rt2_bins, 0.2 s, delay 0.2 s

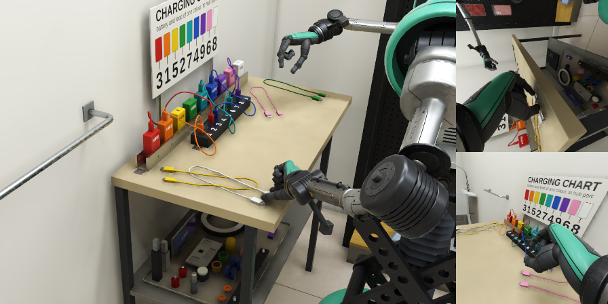R 456 -304 163, 7 62 -78, 79 45 42, 14, tips 15 26 124, 15 67 125, 6 44 74, -10 41 66, -21 39 60. L 338 142 11, 78 -15 -61, 19 98 -1, 12, tips 15 -27 124, 15 -66 126, 6 -44 74, -10 -40 66, -21 -39 59. Base. Camera 17 1188 744, 33 -80 -50, -91 -40 4

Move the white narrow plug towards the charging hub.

0 128 128 128 128 128 128 218 128 128 128 128 128 128 128 128 128 128 128 128 128 128 128 128 128 128 128 128 128 253 128 125 128 129 131 128 128 128 128 128 128 128 128 128 128 128 128 128
